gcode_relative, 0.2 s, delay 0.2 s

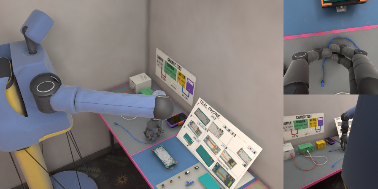R 680 -208 8, -6 -1 -100, -100 5 6, 0, tips 0 -9 159, 15 4 160, -15 5 161. Camera 68 -1416 1447, 31 72 -62, 92 -40 0

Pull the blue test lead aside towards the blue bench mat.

G91 G1 X0.1 Y0.4 Z0.0 A0.0 B0.0 C0.0 S3.5
M100 (thumb) 0.0 -13.2 3.0
M100 (index) 0.0 15.6 2.2
M100 (middle) 0.0 14.8 2.3
